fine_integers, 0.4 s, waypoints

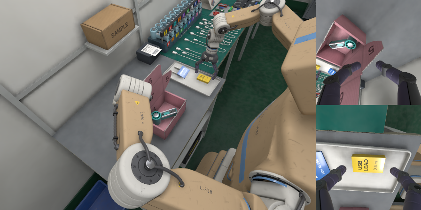R 435 -362 844, 0 21 -98, -100 -1 0, 90, tips 0 -54 146, 0 53 147. L 521 142 1032, 29 -29 -91, 69 72 -1, 30, tips 0 23 146, 0 -23 147. Base. Camera 179 406 1644, 37 -45 -81, -82 -56 -7
43472,-36244,84377,-21239,20932,2230,8959,0,-5352,14604,0,5267,14677,52111,14233,103182,10165,25470,-2286,2964,0,2341,14620,0,-2283,14664,0,0,0

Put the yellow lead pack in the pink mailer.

43593,-36046,84404,-21239,20927,2231,9006,0,-5441,14605,0,5268,14672,52151,14330,103168,10163,25465,-2297,3012,0,2340,14613,0,-2318,14641,2,-21,-4
